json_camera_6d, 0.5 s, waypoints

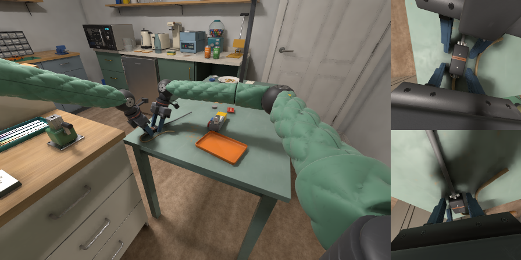R -206 -14 844, -31 92 25, 72 40 -57, 48. L -240 5 814, 25 61 75, 73 39 -56, 48. Camera 485, 0 -82 -57
{"right": {"position": [-0.206, -0.014, 0.844], "rotation": [0.623, -0.004, 0.782, 0.719, 0.398, -0.570], "gripper": 0.048}, "left": {"position": [-0.240, 0.005, 0.814], "rotation": [0.640, -0.689, 0.341, 0.726, 0.394, -0.564], "gripper": 0.048}}

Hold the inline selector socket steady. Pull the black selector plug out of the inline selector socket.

{"right": {"position": [-0.207, -0.014, 0.844], "rotation": [0.622, 0.000, 0.783, 0.719, 0.396, -0.572], "gripper": 0.009}, "left": {"position": [-0.241, 0.005, 0.814], "rotation": [0.639, -0.689, 0.342, 0.726, 0.395, -0.563], "gripper": 0.010}}
